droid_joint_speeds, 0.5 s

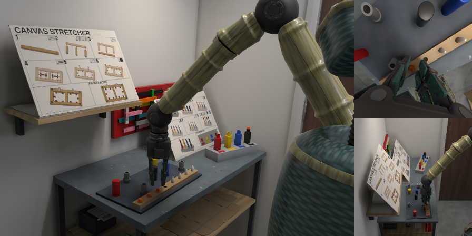R joints 151 -12 21 108 -1 -41 61, 654 39 867, -1 0 -100, -59 -80 1, 24. Torso joints 466. Base. Camera -167 715 1368, 71 -65 -25, -66 -75 5

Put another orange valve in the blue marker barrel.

[-0.05, -0.02, -0.01, 0.02, 0.00, 0.07, 0.00, 0.79, 0.000, 0.000, 0.000, 0.000]
